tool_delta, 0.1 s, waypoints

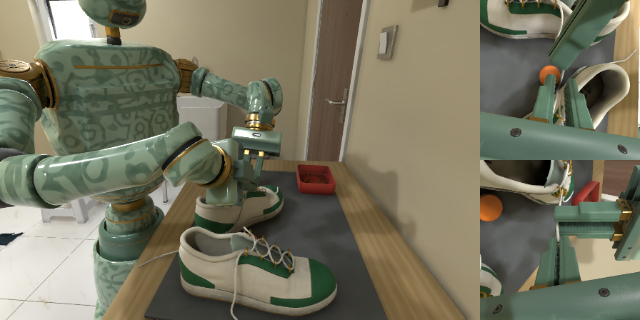R 20 243 472, 48 57 67, 3 -77 64, 2. L 20 260 508, -18 84 -51, -97 -7 22, 13. Base. Camera 406, 0 37 93, 100 0 0

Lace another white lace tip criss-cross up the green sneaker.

R500500501500500500498 L500500499500500500500 B500501500
